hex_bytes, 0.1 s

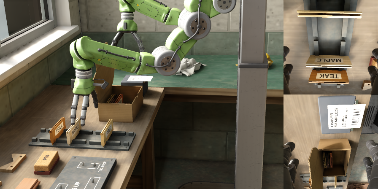R -93 530 2012, -5 97 -25, 98 0 -20, 126, tips 18 -74 147, 18 74 147, -18 74 147, -18 -74 147. L -242 633 1520, -7 100 2, -20 1 -98, 126, tips 18 83 142, 18 -82 142, -18 -82 142, -18 82 142. Base. Camera 745, -2 35 94, 100 5 0

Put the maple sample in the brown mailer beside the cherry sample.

8008008008008008000008008008008008008008008008008008008007947F287A800800800000800800800800800800800800800800800800800800800
